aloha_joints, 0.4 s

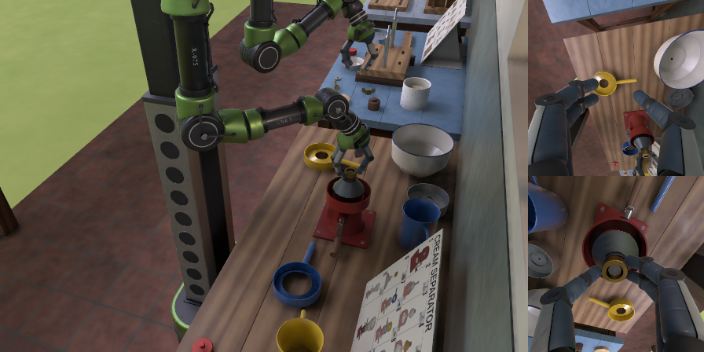R joints -38 -10 103 -9 -54 -167, 391 4 220, 0 0 -100, -89 -45 1, 32, tips 0 -29 145, 12 20 147, -12 20 147. L joints 53 -12 127 36 -96 123, 322 430 351, 0 0 -100, 97 -26 -1, 48, tips 0 33 145, 12 -32 147, -12 -32 147. Torso joints 816. Base. Camera 540 -1064 1041, -29 73 -62, 94 34 -3
[0.918, -0.209, 2.219, 0.635, -1.675, 2.142, 0.38, 0.000, 0.033, 0.145, 0.012, -0.032, 0.147, -0.012, -0.032, 0.147, -0.662, -0.178, 1.806, -0.151, -0.949, -2.906, 0.25, 0.000, -0.029, 0.145, 0.012, 0.020, 0.147, -0.012, 0.020, 0.147, 0.816, 0.000, 0.000, 0.000]

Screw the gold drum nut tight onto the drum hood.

[0.918, -0.209, 2.218, 0.635, -1.675, 2.142, 0.38, 0.000, 0.033, 0.145, 0.012, -0.033, 0.147, -0.012, -0.032, 0.147, -0.744, -0.144, 1.774, -0.476, -1.105, -2.347, 0.10, 0.000, -0.019, 0.143, 0.012, 0.014, 0.145, -0.012, 0.014, 0.145, 0.816, 0.000, 0.000, 0.000]
